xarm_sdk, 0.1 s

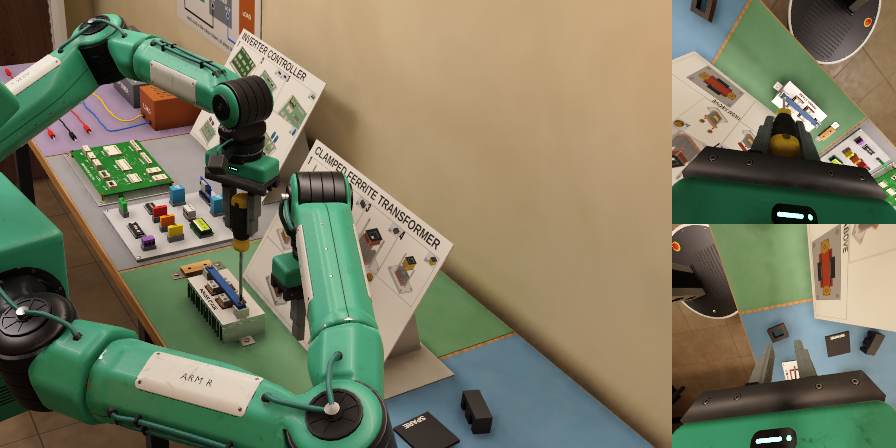R 435 -313 181, 0 1 -100, 99 -16 0, 30. L 479 -69 223, 0 0 -100, -38 92 0, 31. Camera -213 -1099 922, 57 66 -49, 77 -63 6
right.set_servo_cartesian([434.8, -312.8, 181.3, -179.8, -0.6, 80.9])
right.set_gripper_position(230)
left.set_servo_cartesian([479.0, -68.8, 223.4, 179.8, -0.2, -157.6])
left.set_gripper_position(242)

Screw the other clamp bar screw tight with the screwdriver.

right.set_servo_cartesian([434.9, -312.6, 181.6, -179.8, -0.5, 80.9])
left.set_servo_cartesian([479.3, -67.6, 223.6, 179.9, -0.2, -127.0])
left.set_gripper_position(0)
